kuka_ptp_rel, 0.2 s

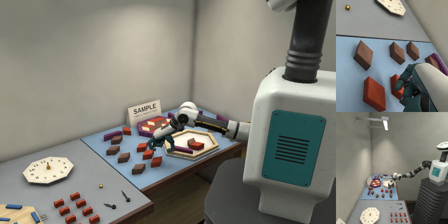R joints 2 39 101 45 -64 -8, 458 -399 53, 0 0 -100, 97 24 0, 29, tips 16 16 107, 16 77 108, 6 43 74, -10 41 66, -21 39 59. Torso joints 446. Base. Camera 30 646 730, 33 -86 -39, -93 -37 2

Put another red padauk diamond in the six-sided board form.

PTP_REL {A1 1.69, A2 -4.78, A3 -0.62, A4 -5.25, A5 -1.80, A6 0.96}
